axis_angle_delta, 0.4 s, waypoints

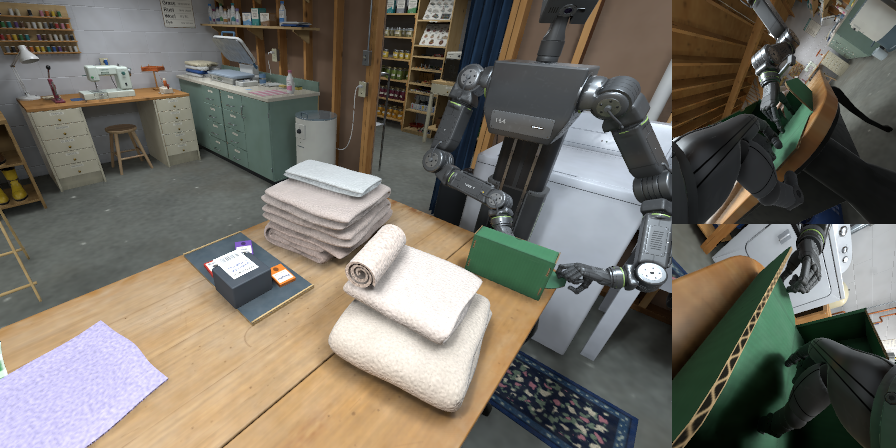R 330 121 13, 43 -10 -90, 24 97 0, 49, tips 12 -3 104, 12 81 105, 5 37 62, -8 34 55, -18 33 50. L 276 301 -3, 35 -48 -80, -16 81 -56, 21, tips 14 -16 90, 14 -62 91, 5 -37 63, -8 -34 55, -18 -33 50. Base. Camera 1342 330 654, -63 -59 -51, -70 71 3

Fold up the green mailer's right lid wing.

right position: -0.1 -0.1 -1.5; rotation: -0.29 0.80 0.52 1.0; gripper: 3.4; thumb: 1.4 0.6 0.0; index: 1.1 0.3 0.0; middle: 0.0 0.0 0.0; little: 0.0 0.0 0.0
left position: 0.2 -1.5 0.1; rotation: 0.61 0.79 0.06 0.2; gripper: 2.1; thumb: 0.0 0.0 0.0; index: 0.0 0.0 0.0; middle: 0.0 0.0 0.0; ring: 0.0 0.0 0.0; little: 0.0 0.0 0.0
base: 0.0 0.0 0.0
